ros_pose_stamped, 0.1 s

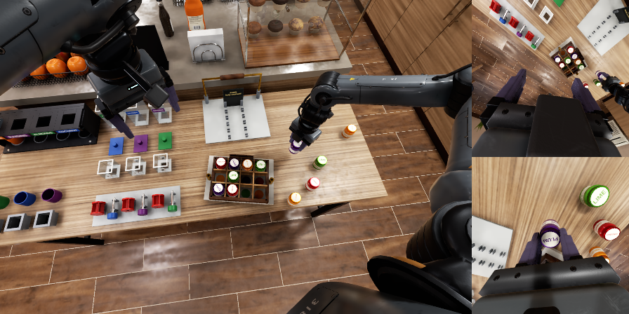R 371 -458 866, 0 0 -100, -100 -7 0, 38. L 508 -50 1244, 0 0 -100, 0 -100 0, 94. Base. Camera 207 -36 1606, 32 -24 -91, -60 -80 0
right_pose: {position: {x: 0.3709, y: -0.4579, z: 0.8662}, orientation: {x: 0.731, y: -0.682, z: 0.002, w: 0.000}}
right_gripper: {position: 0.0380}
left_pose: {position: {x: 0.5078, y: -0.0496, z: 1.2438}, orientation: {x: 1.000, y: 0.000, z: 0.000, w: 0.000}}
left_gripper: {position: 0.0940}
base: {forward: 0.0000, left: 0.0000, turn_left: 0.000}

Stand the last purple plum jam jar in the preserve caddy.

right_pose: {position: {x: 0.3736, y: -0.4261, z: 0.8882}, orientation: {x: 0.731, y: -0.683, z: 0.001, w: 0.001}}
right_gripper: {position: 0.0000}
left_pose: {position: {x: 0.5081, y: -0.0494, z: 1.2437}, orientation: {x: 1.000, y: 0.000, z: 0.000, w: 0.000}}
base: {forward: 0.0002, left: 0.0000, turn_left: 0.000}
